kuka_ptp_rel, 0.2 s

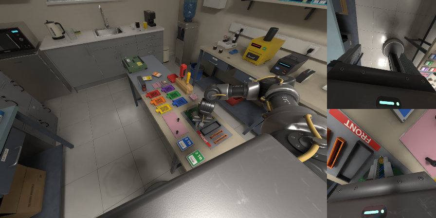R joints 68 61 -96 108 -69 -18 164, 402 -412 41, 0 0 -100, 50 86 0, 14. L joints -30 139 34 103 -73 38 136, 477 416 438, 0 0 -100, 0 -100 0, 110. Torso joints 872. Base. Camera 121 -30 703, 59 -25 -77, -39 -92 0

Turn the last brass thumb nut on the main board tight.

R: PTP_REL {A1 -0.09, A2 -0.03, A3 0.14, A4 -0.06, A5 -0.08, A6 0.01, A7 1.52}
R: GRIP(9.1)
